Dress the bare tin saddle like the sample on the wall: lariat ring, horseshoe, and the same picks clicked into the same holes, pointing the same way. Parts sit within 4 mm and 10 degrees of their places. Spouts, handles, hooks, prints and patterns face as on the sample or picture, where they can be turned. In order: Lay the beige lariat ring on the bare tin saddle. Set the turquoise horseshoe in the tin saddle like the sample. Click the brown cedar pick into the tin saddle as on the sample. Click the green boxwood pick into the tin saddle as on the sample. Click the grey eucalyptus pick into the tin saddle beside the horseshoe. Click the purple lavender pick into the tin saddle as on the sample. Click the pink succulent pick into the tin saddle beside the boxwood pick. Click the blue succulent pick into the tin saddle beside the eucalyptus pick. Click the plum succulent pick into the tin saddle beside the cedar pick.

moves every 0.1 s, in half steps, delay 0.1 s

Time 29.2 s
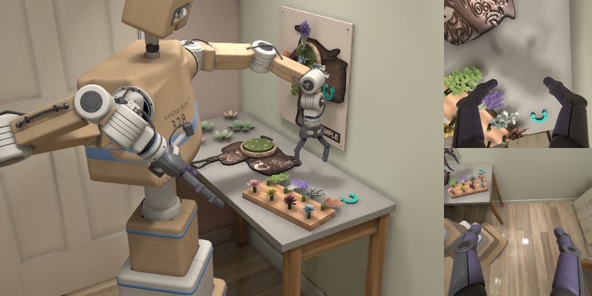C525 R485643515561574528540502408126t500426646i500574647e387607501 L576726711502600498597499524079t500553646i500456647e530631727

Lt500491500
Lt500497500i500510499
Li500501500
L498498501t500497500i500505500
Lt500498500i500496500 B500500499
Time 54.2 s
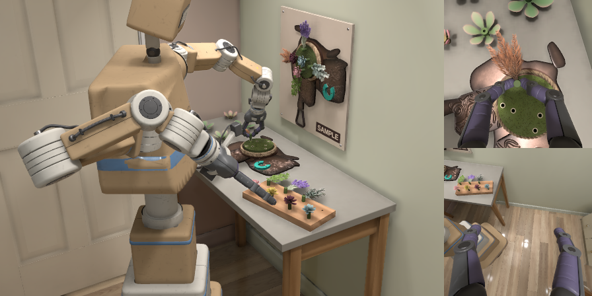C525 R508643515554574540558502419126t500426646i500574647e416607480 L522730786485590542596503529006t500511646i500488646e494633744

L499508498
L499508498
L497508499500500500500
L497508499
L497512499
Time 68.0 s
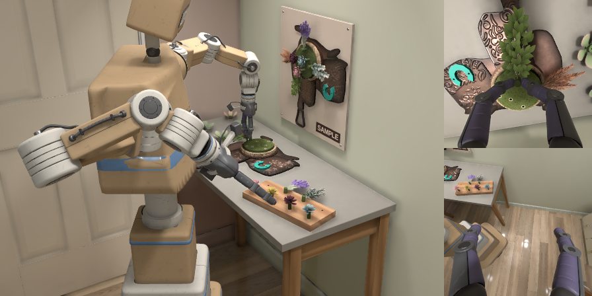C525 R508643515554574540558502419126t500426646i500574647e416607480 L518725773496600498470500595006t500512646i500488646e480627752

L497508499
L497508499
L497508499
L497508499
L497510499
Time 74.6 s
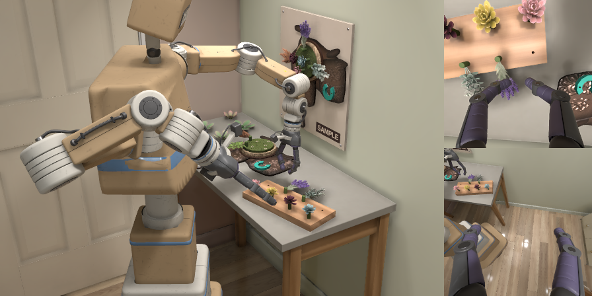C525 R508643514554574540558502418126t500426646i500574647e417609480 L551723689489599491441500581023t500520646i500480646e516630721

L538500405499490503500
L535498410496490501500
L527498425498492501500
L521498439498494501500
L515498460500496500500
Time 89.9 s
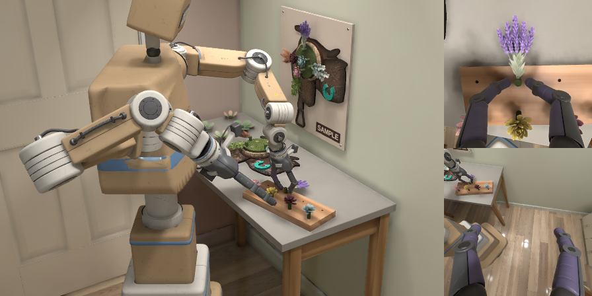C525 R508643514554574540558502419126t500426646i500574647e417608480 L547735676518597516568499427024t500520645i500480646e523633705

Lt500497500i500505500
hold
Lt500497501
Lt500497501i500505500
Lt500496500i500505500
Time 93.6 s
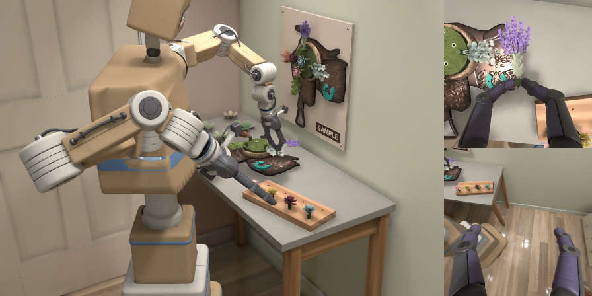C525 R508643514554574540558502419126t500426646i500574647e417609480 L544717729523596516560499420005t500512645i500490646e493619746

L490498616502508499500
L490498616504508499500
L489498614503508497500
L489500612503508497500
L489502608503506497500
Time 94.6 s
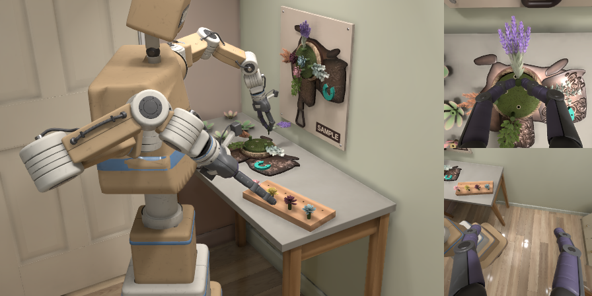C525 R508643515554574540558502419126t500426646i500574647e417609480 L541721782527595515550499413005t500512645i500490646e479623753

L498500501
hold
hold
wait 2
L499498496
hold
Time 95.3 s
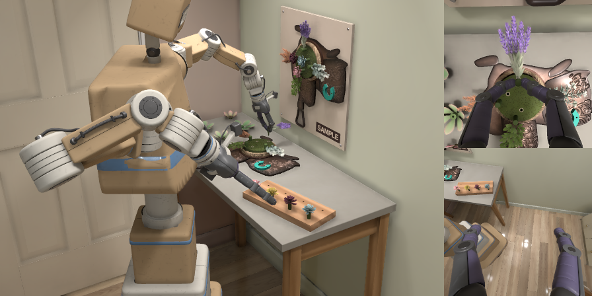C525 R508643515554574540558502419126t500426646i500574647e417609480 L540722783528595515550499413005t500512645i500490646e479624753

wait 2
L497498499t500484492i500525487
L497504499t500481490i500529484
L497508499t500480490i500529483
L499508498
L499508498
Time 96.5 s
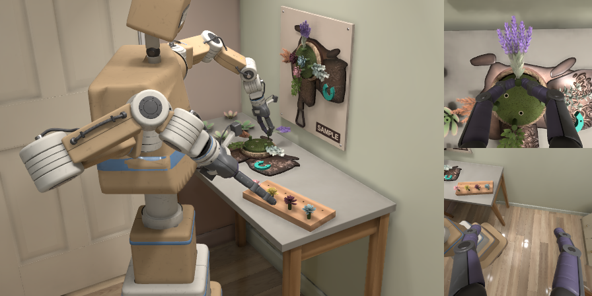C525 R508643515554574540558502419126t500426646i500574647e417609480 L540727782527595515550500413005t500512645i500490646e481626752

L497508499
L498506501
L498508501
L497510499
L499510498
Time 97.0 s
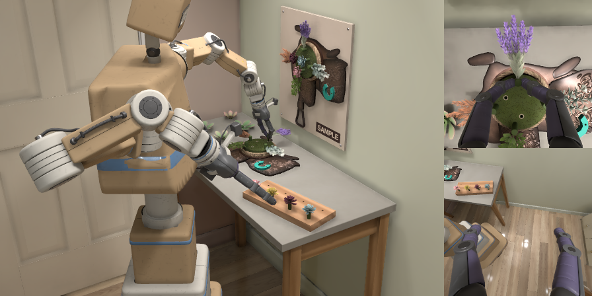C525 R508643515554574540558502419126t500426646i500574647e417609480 L540730782527595515550500413006t500512645i500489646e483628751

L499508498
L499508498
L499508498
L497508499
L497510499
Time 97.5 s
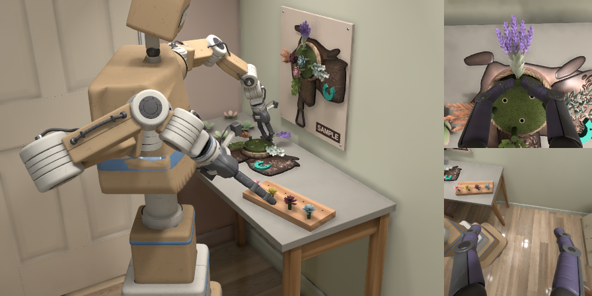C525 R508643515554574540558502419126t500426646i500574647e417608480 L540733782527595515550500413006t500512645i500489646e484630750

L497512499
L497512499500500500500
L498498501
L498498501
hold
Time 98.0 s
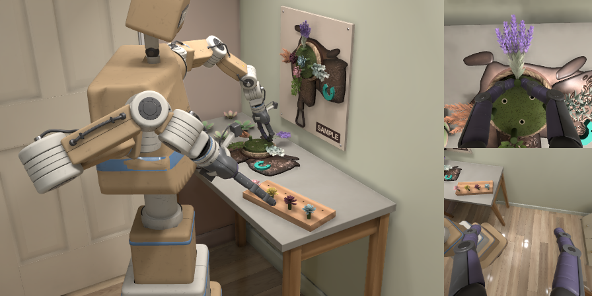C525 R508643514554574540558502419126t500426646i500574647e417608479 L540733782527595516550500413006t500511645i500489646e484630750

hold
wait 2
L497496499
L497494499
L497494499
hold
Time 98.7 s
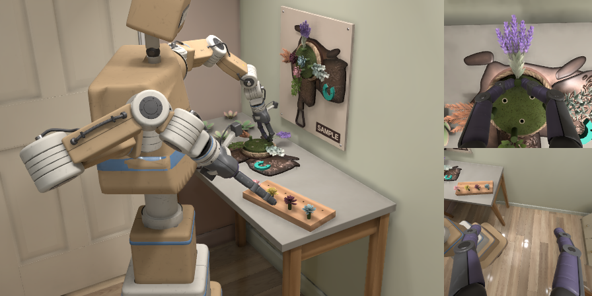C525 R508643515554574540558502419126t500426646i500574647e417609480 L540733782527595516550500413006t500511645i500489646e484630750

hold
Lt500490496i500517493
Lt500499500i500501500
Lt500502500i500498500
Lt500504500i500496500
Lt500507499i500493499
Lt500507500i500493500
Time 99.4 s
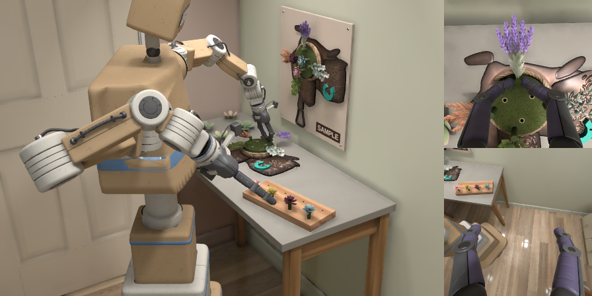C525 R508643515554574540558502418126t500426646i500574647e417609480 L540733782527595516550500413011t500514646i500486647e484629750

Lt500504500i500495500
Li500498500
L497486499
L497468499
L495452485
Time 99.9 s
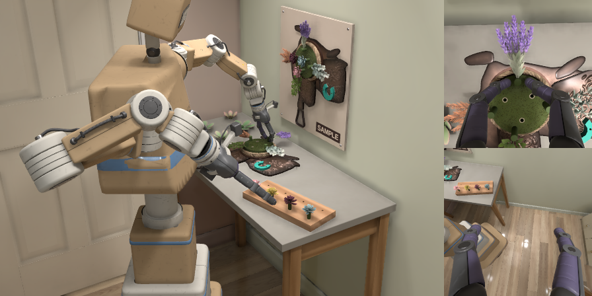C525 R508643515554574540558502419126t500426646i500574647e417609480 L540732782527595516550500413023t500520646i500480646e484629750

L491442459
L488448433t500513500i500488500
L482464409t500519500i500481500
L479482398499500498500
L478492394501502497500
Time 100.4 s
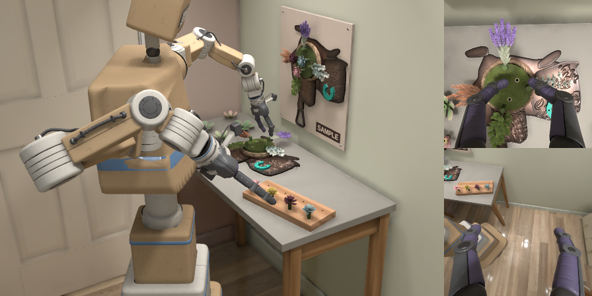C525 R508643515554574540558502419126t500426646i500574647e417608480 L538721770527595516550500413041t500530646i500472647e474623755

L479496391
L480498393
L478500394
L478498396e541498490
L478498394499502498500e554496484
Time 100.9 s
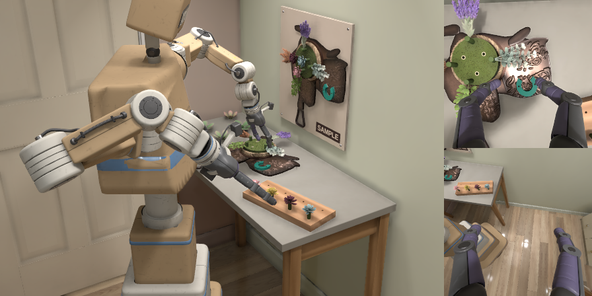C525 R508643515554574540558502418126t500426646i500574647e417608479 L533720742529594517549501413061t500539646i500461646e474623755

L480498393
L478498396
L478498396500500500500
L478498394
L477500392
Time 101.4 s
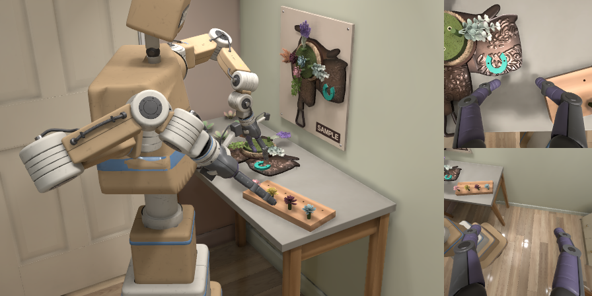C525 R508643514554574540558502418126t500426646i500574647e417608480 L527720715530594517548500412061t500539646i500461646e492624746

L479500398500500500500e616506381
L479500398e613492352
L482500409501500497500e594484343
L485500423e563488359
L487504443e536490393
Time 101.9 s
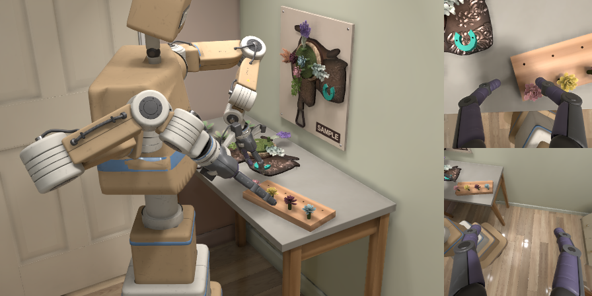C525 R508643514554574540558502418126t500426646i500574647e417609480 L522720688531593517547500412061t500539646i500461646e521624713

L489506466e519492431
L495504483e508494464
L496502493
hold
hold
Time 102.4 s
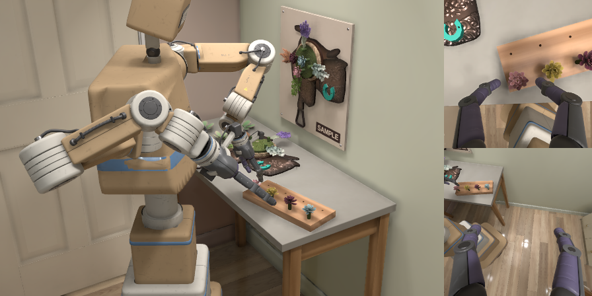C525 R508643514554574540558502418126t500426646i500574647e417608480 L520721679532593517547500412061t500539646i500461646e526622696

hold
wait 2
L497500505
L498500507
hold
hold
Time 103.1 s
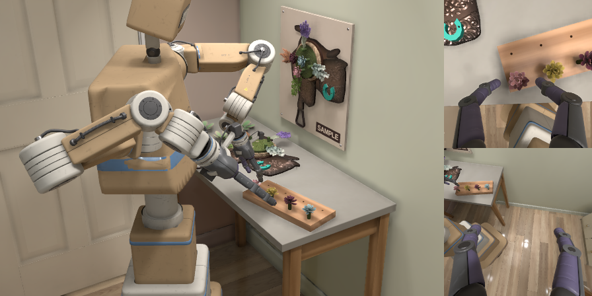C525 R508643514554574540558502419126t500426646i500574647e417608480 L520722679532593517548500412061t500539646i500461646e526623697

hold
L497510499
L497524499
L498530501
L499526503
L499522503
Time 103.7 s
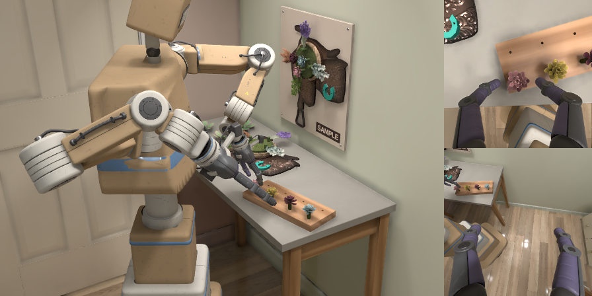C525 R508643514554574540558502418126t500426646i500574647e417608480 L520726679532593517548500412061t500539646i500461646e526626697

L498516501
L498508501
hold
hold
L499498503t500494500i500506500
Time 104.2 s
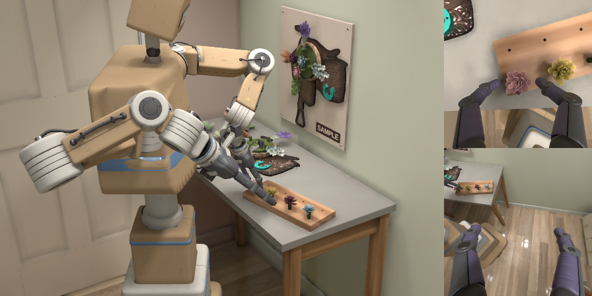C525 R508643514554574540558502419126t500426646i500574647e417608480 L520730679532593517548500412061t500539646i500461646e525630698

Lt500488500i500512500
Lt500488500i500512500
Lt500489500i500512500
Lt500497499i500507498
Lt500490497i500519495
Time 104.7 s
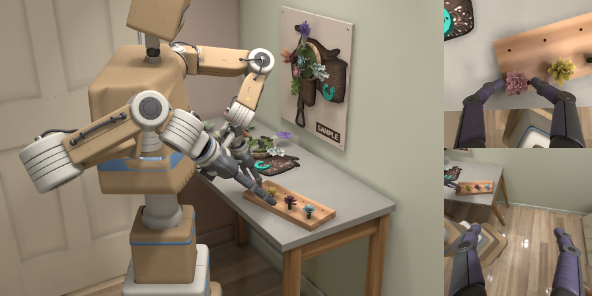C525 R508643514554574540558502419126t500426646i500574647e417608480 L520730679532593517548500412045t500530647i500468647e525630698

Lt500482494i500530490
Lt500481494
Lt500478493i500530489
Li500530490
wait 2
L498480501
L499458503
L499440511500498500500
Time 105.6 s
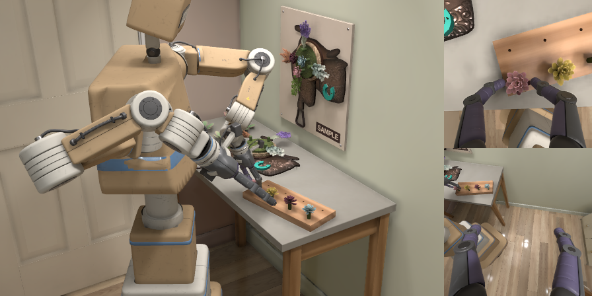C525 R508643514554574540558502419126t500426646i500574647e417608480 L520729679532593517547500412043t500530646i500470646e525629698

L501434525500494500500
L509444556500488500500
L515458590501484502500
L517478608499480503500
L515492610498480501500
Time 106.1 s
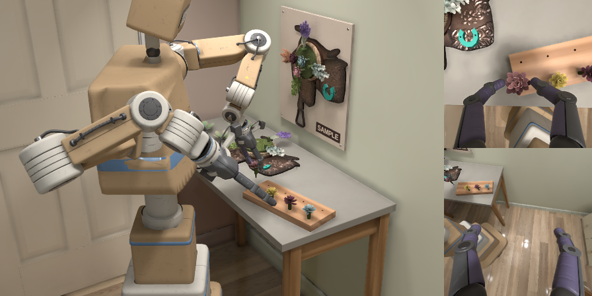C525 R508643514554574540558502419126t500426646i500574647e417608480 L522715690530593519554500416043t500530646i500470646e521616712

L511498610500478500500e404510624
L507496611500478500500e393522615
L502498616500478500500e386520600
L499498613500480500500e389520576
L497496612502480499500e401516553
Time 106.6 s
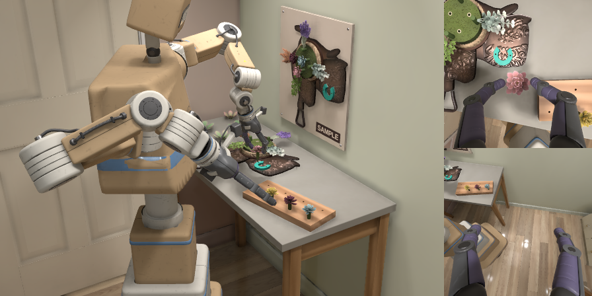C525 R508643514554574540558502419126t500426646i500574647e417609480 L525714719525594523569500428043t500530646i500470646e496617744

L495498612502478499500e414512539
L494498611502478499500e423514528
L492498609502480499500
L490498610503480497500
L492500603503480497500
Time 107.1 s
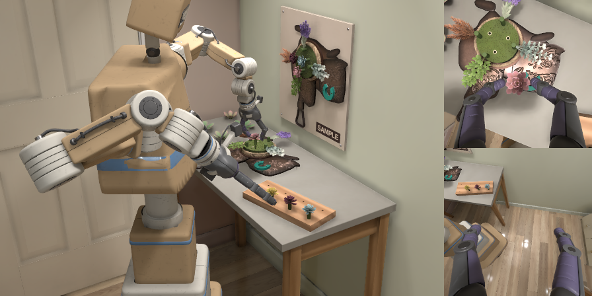C525 R508643515554574540558502419126t500426646i500574647e417609480 L525714748519594528581501442043t500530646i500470646e473621755

L492502588504482499500
L493506573502486499500
L496510549501490497500
L498510526
L497504511502498499500
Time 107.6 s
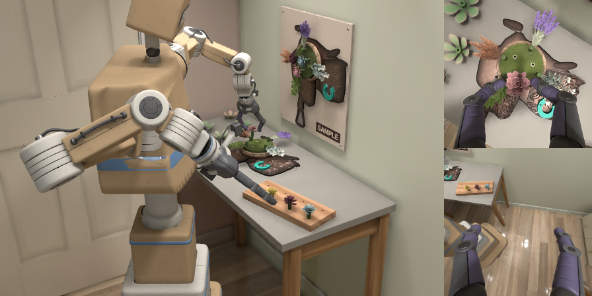C525 R508643515554574540558502419126t500426646i500574647e417609479 L523716770516594531589500454043t500530646i500470646e467622756

L497500503
hold
hold
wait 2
L499496496
L498496494
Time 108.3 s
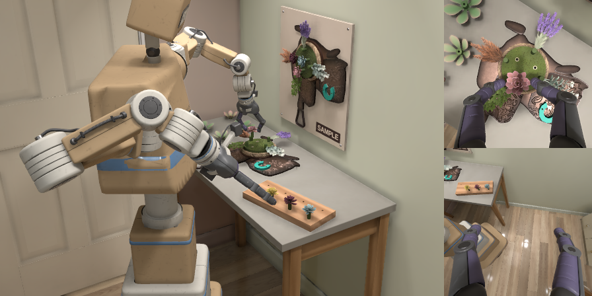C525 R508643515554574540558502419126t500426646i500574647e417609479 L523717771516593532589500455043t500530646i500470646e467622756

hold
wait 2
L499500498t500478493i500532488
L500504500t500477493i500533488
L498508501
L498510501
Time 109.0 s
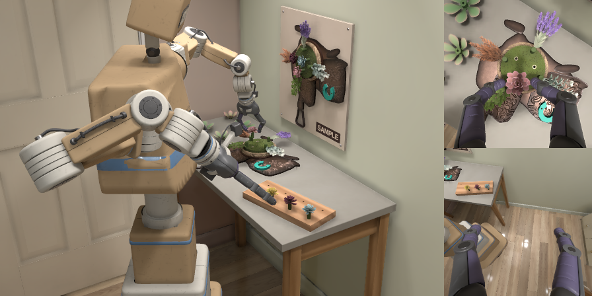C525 R508643515554574540558502419126t500426646i500574647e417609479 L523717770516593532589500455043t500530646i500470646e467622756

L497510499
L497508499
L499508498
L500508500
L500508500
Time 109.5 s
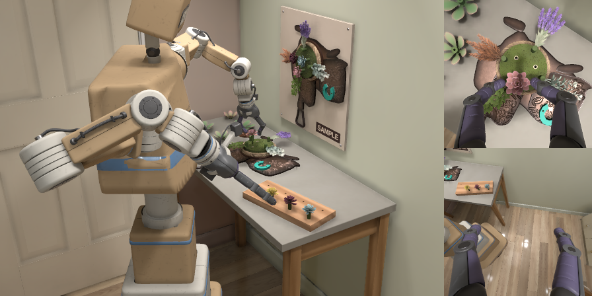C525 R508643515554574540558502419126t500426646i500574647e417609480 L523721770516593532589500455043t500530646i500470646e469623756

L500508500
L497510499
L497510499
L497510499
L497508499
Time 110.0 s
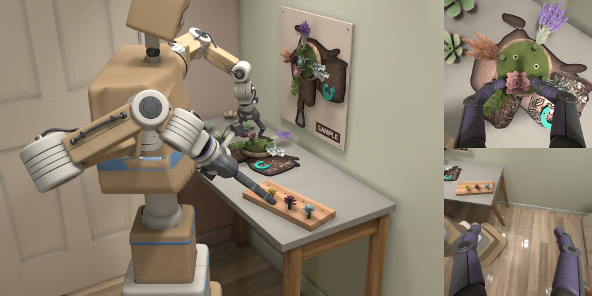C525 R508643515554574540558502419126t500426646i500574647e417609480 L524724770516593532589500455043t500530646i500470646e471624755

L497508499
L500508500
L498510501
L498510501
L499508498
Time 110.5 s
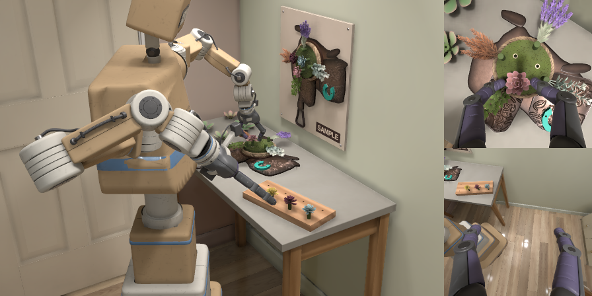C525 R508643515554574540558502418126t500426646i500574647e417609480 L523727771516593532589500455043t500530646i500470646e472624755

L497510499
L497514499
L497514499
L498498501
hold
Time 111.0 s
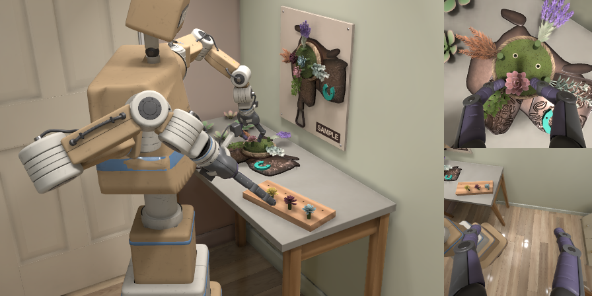C525 R508643514554574540558502419126t500426646i500574647e417608479 L524728770516593533589500455043t500529645i500469646e473625755

hold
hold
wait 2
L497498499
L497494499
hold
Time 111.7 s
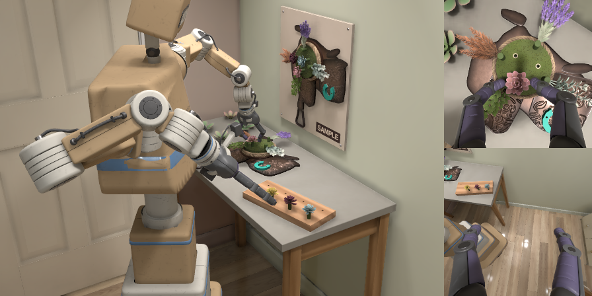C525 R508643515554574540558502419126t500426646i500574647e417609479 L523728770516593532589500455043t500529646i500469646e472625755

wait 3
Lt500483495i500526492
Lt500494499i500509499
Lt500501500i500499500
Lt500503500i500497500
Lt500505500i500495500
Lt500508500i500493500
Lt500506500i500495500
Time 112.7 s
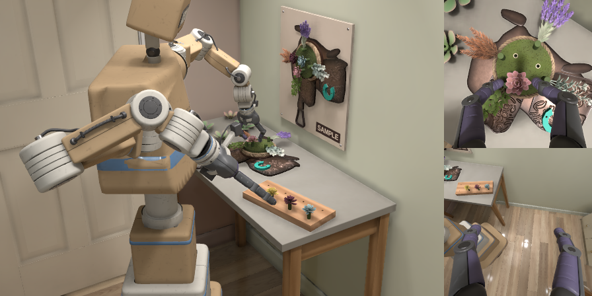C525 R508643515554574540558502418126t500426646i500574647e417609480 L523727770516593532589500455050t500533646i500466647e472624755

Li500498500
L500494500
L499476498
L500456492500502500500t500501500i500499500
L509450460498510501500
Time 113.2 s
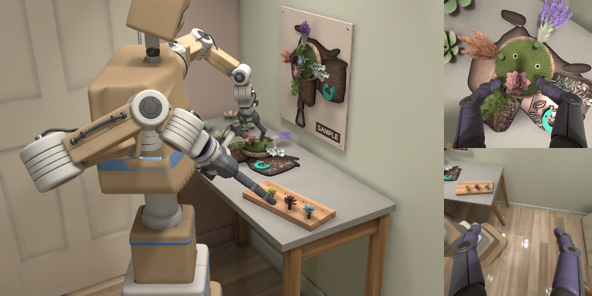C525 R508643515554574540558502419126t500426646i500574647e417609480 L524726770516593532589500455060t500539646i500462647e471624755

L521458425496518501500
L528474399497526503500
L530488392497528503500
L530496388497528503500
L528498389496528501500e568494475
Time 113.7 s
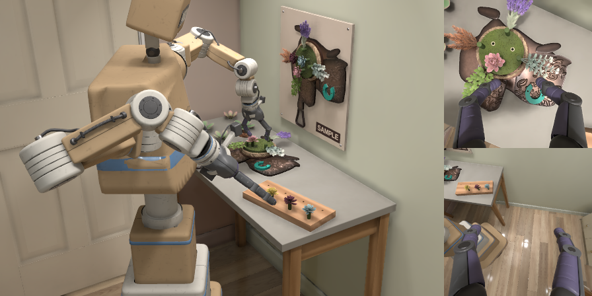C525 R508643515554574540558502418126t500426646i500574647e417609479 L529717751520594527580500440061t500540646i500461647e475622754

L530498386496530501500e574492469
L529496391498530501500e574500461
L530496388498530501500e575504458
L530498386497528499500e576504449
L530498388497528499500
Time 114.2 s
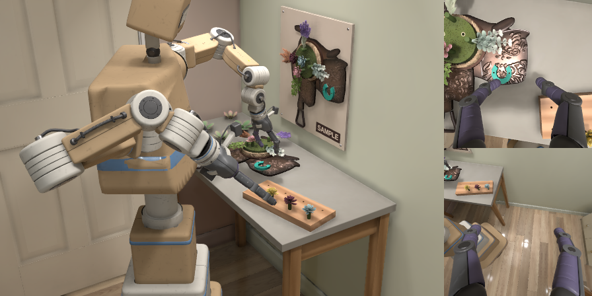C525 R508643514554574540558502418126t500426646i500574647e417609480 L537717722525595520562500421061t500540646i500461647e494622745

L530498388497530499500
L527498391497530499500
L527498391499528498500
L529496391499528498500
L530496388499530496500e552502419
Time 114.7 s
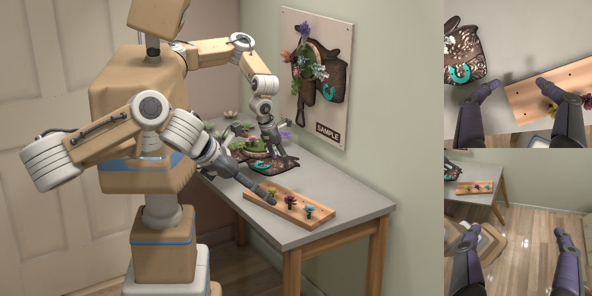C525 R508643514554574540558502418126t500426646i500574647e417608480 L545717692530595512540499408061t500540646i500461647e512624729

L529498391499530496500e545498415
L530498392501528496500e539506417
L531496390500528494500e532508415
L528498389500530494500
L529498391500530494500
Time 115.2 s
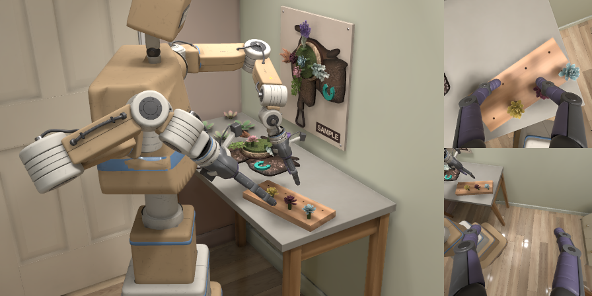C525 R508643514554574540558502418126t500426646i500574647e417609480 L553717662535594504514498401061t500540646i500461647e523625706

L526502396502528493500
L523506411502524493500
L519510427500518494500
L511514455499512496500
L505516475499508498500
